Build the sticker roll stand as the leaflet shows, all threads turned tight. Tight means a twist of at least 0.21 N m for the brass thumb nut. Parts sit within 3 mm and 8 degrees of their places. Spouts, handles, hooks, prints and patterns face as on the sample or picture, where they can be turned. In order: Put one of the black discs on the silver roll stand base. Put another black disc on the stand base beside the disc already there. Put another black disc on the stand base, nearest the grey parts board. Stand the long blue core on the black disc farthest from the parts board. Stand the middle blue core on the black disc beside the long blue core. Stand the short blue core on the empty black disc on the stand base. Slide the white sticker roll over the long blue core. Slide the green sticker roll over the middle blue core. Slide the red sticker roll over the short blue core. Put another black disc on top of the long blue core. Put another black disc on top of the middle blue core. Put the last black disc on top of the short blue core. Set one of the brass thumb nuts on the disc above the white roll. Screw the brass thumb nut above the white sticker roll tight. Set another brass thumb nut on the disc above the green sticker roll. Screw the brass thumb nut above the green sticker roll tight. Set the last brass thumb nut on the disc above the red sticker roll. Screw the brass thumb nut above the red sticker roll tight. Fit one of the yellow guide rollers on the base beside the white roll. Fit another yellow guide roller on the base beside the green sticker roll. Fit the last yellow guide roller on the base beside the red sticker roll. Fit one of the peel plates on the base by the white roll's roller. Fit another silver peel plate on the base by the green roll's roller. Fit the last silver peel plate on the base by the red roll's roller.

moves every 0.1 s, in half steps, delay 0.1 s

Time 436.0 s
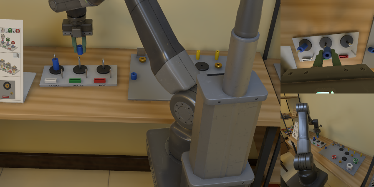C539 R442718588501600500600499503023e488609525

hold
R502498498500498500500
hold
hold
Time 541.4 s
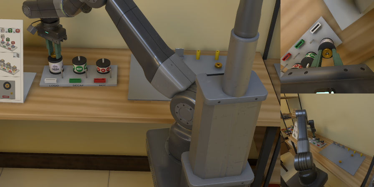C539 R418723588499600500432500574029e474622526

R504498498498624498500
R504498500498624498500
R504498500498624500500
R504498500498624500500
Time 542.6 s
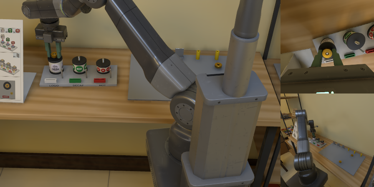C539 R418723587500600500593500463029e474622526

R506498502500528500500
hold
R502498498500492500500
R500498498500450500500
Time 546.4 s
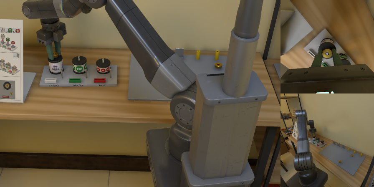C539 R418723587500600500573500568028e474622526

R504496502500624500500
R504496502500624500500
R506496502500624500500
R506496502500616500511
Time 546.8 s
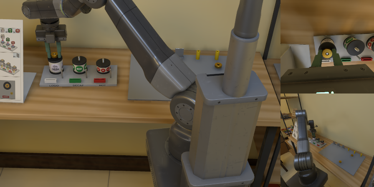C539 R418723587500600500599500485028e474622526

R506496502500576500500
hold
hold
hold
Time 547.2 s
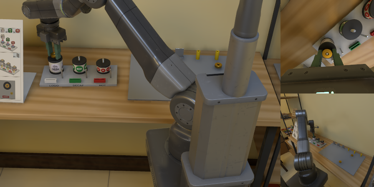C539 R418723588500600500583500444039e474622527

hold
R500500498500492500500
R502498498500452500500
R502498498500406500500
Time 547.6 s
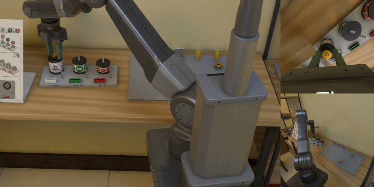C539 R418723588500600500586500449039e474623527

R502498498502382500500
R502498498502378502500
R502498498500378502500
R502498498500378500500
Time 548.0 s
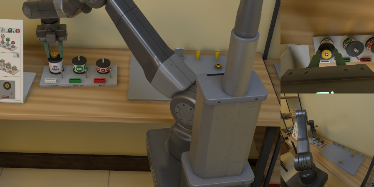C539 R418723588499600500595501531039e474622526

R502498498502378500500
R502496498502378500500
R502496500502378500500
R502498500500376500500
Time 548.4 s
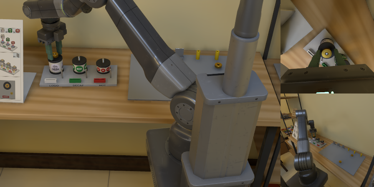C539 R418723588500600500536500593039e474622526

R502498498500376500500
R502498498502378500500
R502498498502378500500
R502498498500378500500
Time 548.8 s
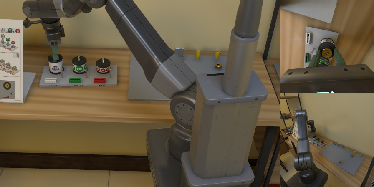C539 R418723588500600500449500586039e474622526

R502498498500378500500
R502498498500386502461
R502498498500428502500
R502498500502472500500
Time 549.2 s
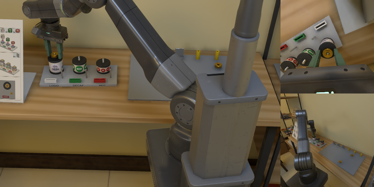C539 R418723588500600499402500520039e474622527

hold
R504498498500500500500
hold
R504498498500510500500
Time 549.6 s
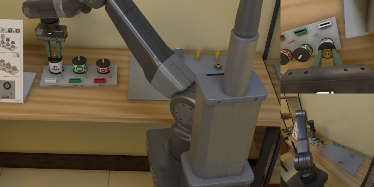C539 R418723588500600500401500514028e474623526

R504498498500552500500
R504498498500596500500
R504498498498618500500
R504498498498624500500
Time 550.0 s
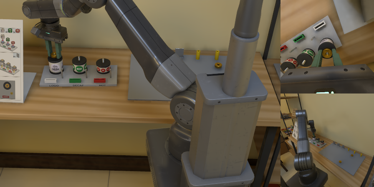C539 R418723588500600500418500557028e474622526

R504498498498624500500
R504498498498622500500
R504498500498622500500
R504498500498622498500
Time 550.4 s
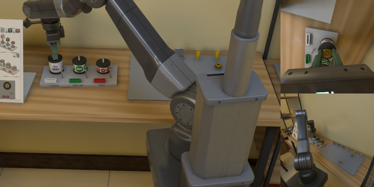C539 R418723588499600500493500600028e474622526

R504498500498622498500
R502498500498624500500
R504498500500624500500
R504498502500622500500
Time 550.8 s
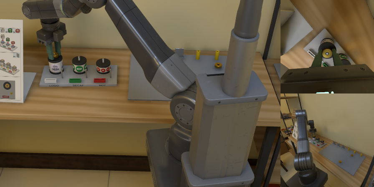C539 R418724587500600500574500567028e474622526

R504498502500622500500
R504498502500622500500
R504498502500624500500
R506498502500616500511
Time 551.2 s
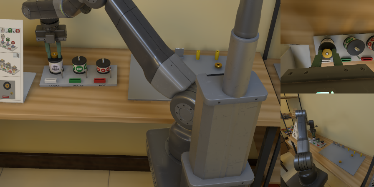C539 R418724587500600500599500485028e474622526

R506498502500574500500
hold
R506498502500504500500
hold
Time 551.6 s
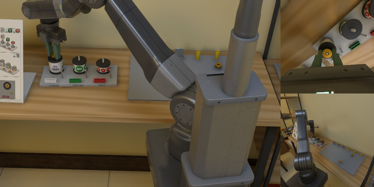C539 R418724588500600500583500444039e474622527

hold
R502498498500492500500
R502498498500450500500
R502498498500404500500
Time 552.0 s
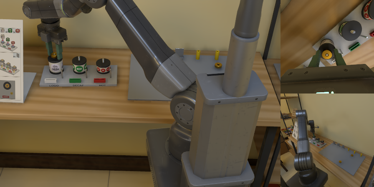C539 R418724588500600500586500449039e474623527

R502498498502382502500
R502496498502378502500
R502496498500378500500
R502498498500378500500
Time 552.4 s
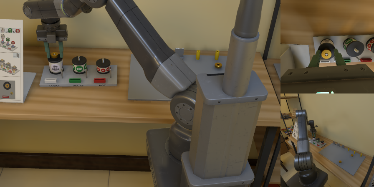C539 R418723588499600500595501531039e474622527

R502500498502378500500
R502498498502378500500
R502496498502378500500
R502498500500378500500
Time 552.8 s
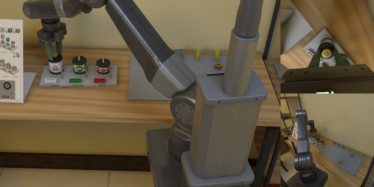C539 R418724588500600500536500593039e474622526

R502498500500376500500
R502498498500376500500
R502498498502378502500
R502498498502378502500
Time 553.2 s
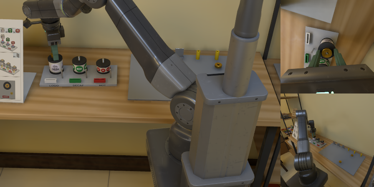C539 R418724588500600499449500586039e474622527

R502498498502378500500
R502496498502386500461
R502498498500428500500
R502498498500472500500
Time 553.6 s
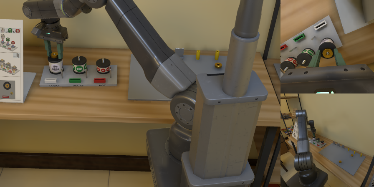C539 R418724588500600500402500520039e474622526

hold
hold
hold
hold
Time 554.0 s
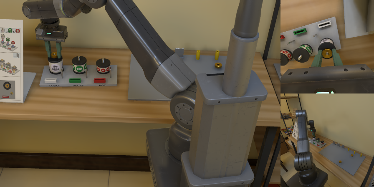C539 R418724588500600500401500514029e474622526

hold
R504496498500550500500
R504496498498600500500
R504496498498622500500
R504496498498624500500
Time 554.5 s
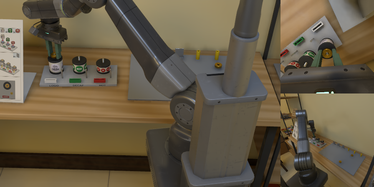C539 R418724588499600500425499566029e474622526

R504496498498624498500
R504496498498622498500
R504498500498622500500
R504498500500622500500
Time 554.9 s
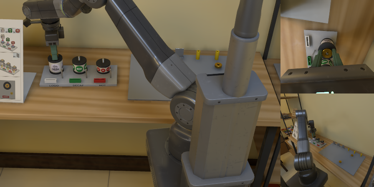C539 R418724588499600500504500600029e474622526

R504498500498624500500
R504496500498624500500
R504496500498622500500
R504496502500622500500
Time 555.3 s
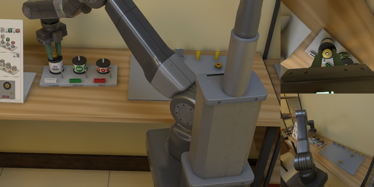C539 R418724587500600500581500559029e474622526

R504496502500622500500
R504496502500622500500
R506496502500624500500
R506496502500616500510
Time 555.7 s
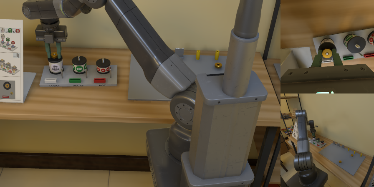C539 R418724587499600500596501473029e474622526

R506496502500574500500
hold
hold
hold
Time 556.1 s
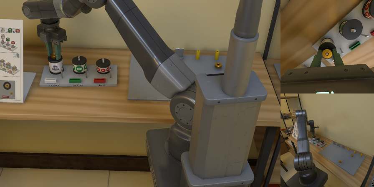C539 R418724588499600500583501444039e474622527

hold
R500500498500492500500
R502500498500456500500
R502498498500414500500
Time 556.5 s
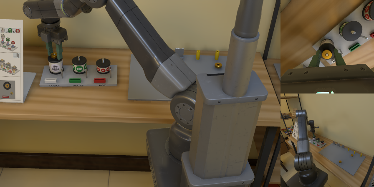C539 R418724588499600500589500455039e474622527

R502496498502394500500
R502498498502390500500
R502498498500388500500
R502498498500388500500
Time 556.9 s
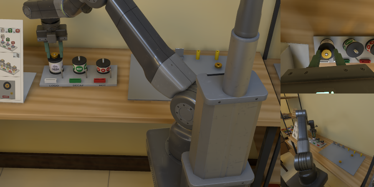C539 R418724588500600500595500533039e474623527

R502498498502390500500
R502498498502390500500
R502498498500390500500
R502498500500388500500
